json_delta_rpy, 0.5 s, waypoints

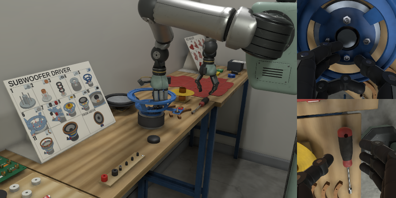R 401 -407 930, -1 1 -100, -100 2 1, 44, tips 0 -32 145, 23 30 147, 0 30 147, -23 30 146. L 504 -21 936, -1 0 -100, 70 -71 -1, 22, tips 0 22 144, 23 -15 147, 0 -18 147, -23 20 108. Base. Camera -15 1076 1380, 43 -84 -32, -88 -47 3

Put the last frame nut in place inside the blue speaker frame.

{"right": {"position": {"x": 0.1, "y": 0.0, "z": 0.0}, "thumb": {"thumb_x": 0.0, "thumb_y": -0.7, "thumb_z": 0.2}, "index": {"index_x": 0.0, "index_y": 0.7, "index_z": 0.0}, "middle": {"middle_x": 0.0, "middle_y": -0.2, "middle_z": -0.1}, "ring": {"ring_x": 0.0, "ring_y": -0.4, "ring_z": 0.2}}, "left": {"position": {"x": 0.1, "y": -0.4, "z": -0.1}, "grip": 0.13, "thumb": {"thumb_x": 0.0, "thumb_y": -4.2, "thumb_z": 1.3}, "index": {"index_x": 0.0, "index_y": 0.3, "index_z": -0.1}, "middle": {"middle_x": 0.0, "middle_y": 0.1, "middle_z": 0.4}, "ring": {"ring_x": 0.0, "ring_y": -0.2, "ring_z": -0.2}}, "base": {"forward": 0.1, "left": -0.1, "turn_left": 0.0}}
